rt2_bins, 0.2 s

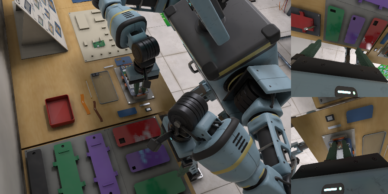R 358 -3 40, 0 -1 -100, 100 0 0, 18. L 391 327 152, 0 0 -100, 0 -100 0, 110. Base. Camera 654 612 867, -29 -55 -79, -93 35 9

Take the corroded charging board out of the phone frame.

0 128 128 128 128 128 128 240 128 128 128 128 128 128 0 128 128 128
